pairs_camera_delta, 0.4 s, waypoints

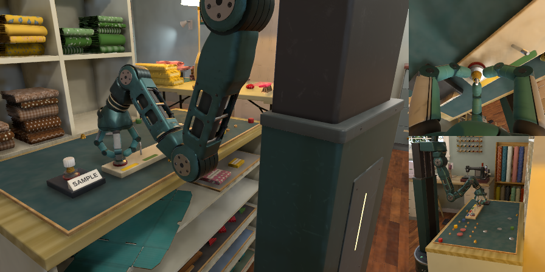R -245 66 818, 1 95 31, 97 6 -23, 26, tips 0 -21 136, 18 10 137, -18 11 136. Base. Camera 1145, -1 -95 -32

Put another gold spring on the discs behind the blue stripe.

position x=-16 y=-54 z=+2 rotation rx=+1.0 ry=+0.7 rz=+2.2 grip=+1 thumb thumb_x=+0 thumb_y=+0 thumb_z=+0 index index_x=+0 index_y=+0 index_z=+0 middle middle_x=+0 middle_y=+0 middle_z=+0
